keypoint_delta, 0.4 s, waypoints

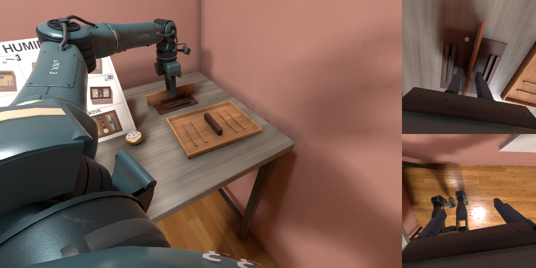R 389 167 -91, 1 100 1, 71 0 -71, 110. L -114 358 644, 0 100 0, 50 0 -86, 30. Base. Head 45 42. Camera 400, 0 67 74, 100 0 0

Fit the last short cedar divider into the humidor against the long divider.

L500500500485500526515500474 B500500500
